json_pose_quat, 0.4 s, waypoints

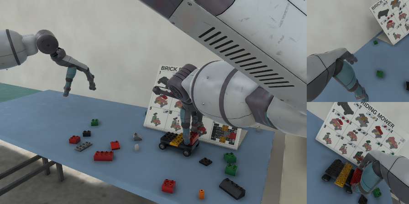R 590 -151 66, 0 0 -100, 100 5 0, 36, tips 21 20 153, 21 97 155, 9 56 79. L 559 403 164, -1 1 -100, -99 10 1, 119, tips 21 14 152, 30 -130 154, 6 -130 154. Base. Camera -119 -468 447, 79 53 -31, 56 -83 -1
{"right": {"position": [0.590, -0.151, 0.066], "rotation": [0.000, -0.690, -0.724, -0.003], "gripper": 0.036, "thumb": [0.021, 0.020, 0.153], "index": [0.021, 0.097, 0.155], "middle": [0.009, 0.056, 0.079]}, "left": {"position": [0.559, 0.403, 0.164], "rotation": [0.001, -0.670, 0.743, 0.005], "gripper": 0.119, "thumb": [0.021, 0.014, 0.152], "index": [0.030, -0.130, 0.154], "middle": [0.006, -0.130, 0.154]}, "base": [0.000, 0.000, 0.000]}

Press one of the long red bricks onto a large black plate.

{"right": {"position": [0.588, -0.151, 0.055], "gripper": 0.021, "thumb": [0.024, 0.050, 0.146], "index": [0.026, 0.065, 0.148], "middle": [0.009, 0.056, 0.078]}, "left": {"position": [0.558, 0.403, 0.164], "thumb": [0.021, 0.013, 0.152]}}
